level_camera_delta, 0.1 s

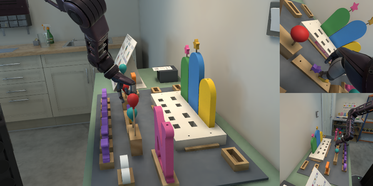R -66 357 871, 3 98 -17, 99 0 15, 17, tips 13 19 105, 13 60 105, 5 36 62, -8 34 56, -18 33 50. Base. Camera 463, -2 36 93, 100 6 0

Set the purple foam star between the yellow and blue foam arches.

R501502500500500500499t501500500i500500500m500500500l500500500
